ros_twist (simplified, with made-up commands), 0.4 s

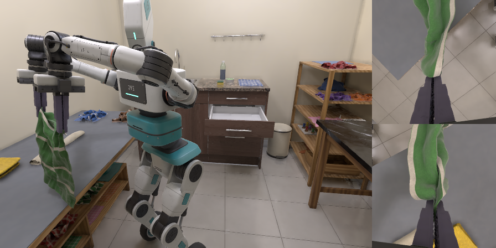R 488 -116 1097, 17 -1 -99, 99 -1 17, 4. L 488 116 1097, 17 -1 -99, -99 1 -17, 3. Base. Camera 679 865 1351, -66 -66 -35, -70 72 -2

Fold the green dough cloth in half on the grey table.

right_twist: {linear: {x: 0.000, y: 0.000, z: 0.000}, angular: {x: 0.00, y: 0.00, z: 0.00}}
right_gripper: {position: 0.002}
left_twist: {linear: {x: 0.000, y: 0.000, z: 0.000}, angular: {x: 0.00, y: 0.00, z: 0.00}}
left_gripper: {position: 0.001}
cmd_vel: {linear: {x: 0.000, y: 0.000}, angular: {z: -0.076}}
